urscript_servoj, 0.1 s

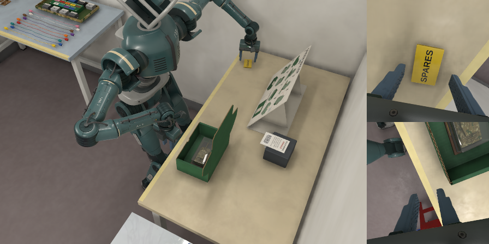R joints 84 71 -96 136 81 -84 -24, 310 -251 148, 0 0 -100, 100 0 0, 30. L joints 95 107 -125 103 81 -61 -66, 235 557 33, 0 0 -100, -90 -44 0, 73. Torso joints 412. Base. Camera 944 -893 1361, -42 49 -77, 79 61 -4
servoj([1.4696, 1.2308, -1.6750, 2.3708, 1.4063, -1.4589, -0.4183]) # right
rq_move(185) # right
servoj([1.6610, 1.8708, -2.1847, 1.7922, 1.4140, -1.0657, -1.1501]) # left
rq_move(86) # left
set_torso([0.412])
set_base([0.000, 0.000, 0.0000])

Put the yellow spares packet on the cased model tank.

servoj([1.6604, 1.8624, -2.1925, 1.7891, 1.4145, -1.0573, -1.1356]) # left
